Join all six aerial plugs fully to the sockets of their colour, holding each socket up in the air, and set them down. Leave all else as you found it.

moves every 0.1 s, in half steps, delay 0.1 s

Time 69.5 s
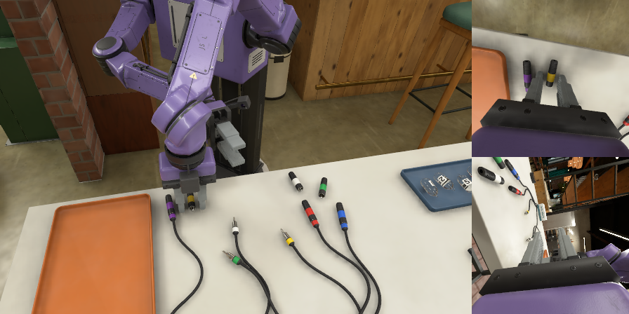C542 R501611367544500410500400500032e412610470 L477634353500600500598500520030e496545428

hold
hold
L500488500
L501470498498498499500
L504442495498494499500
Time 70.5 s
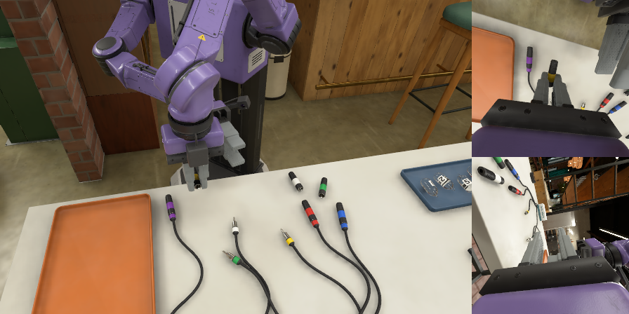C542 R500611367544500410500400500032e412610470 L482616353500600499595501530013e500539432

L603486528501480498500
L598496534500480500500
L575500537500484500500
L542500533
L516500525501496498500
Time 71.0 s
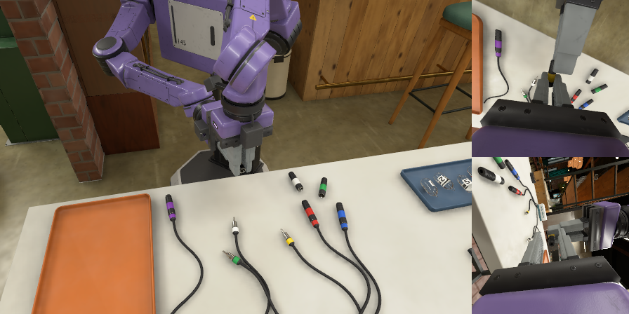C542 R501611367544500410500400500032e412610470 L502613360500600499590501543013e507531439

L502500517
L500500510
hold
hold
L499498502
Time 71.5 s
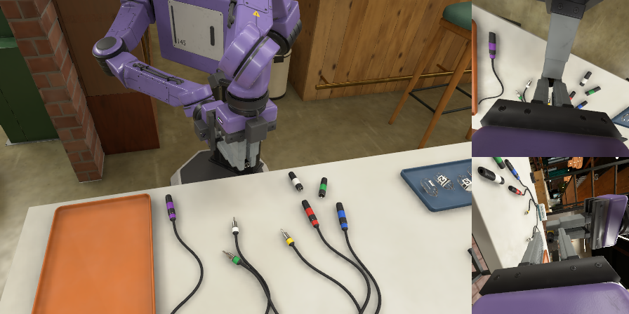C542 R501611367544500410500400500032e412610470 L503613363500600500590500544013e508530442

hold
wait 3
R500500500500500500468
hold
hold
hold
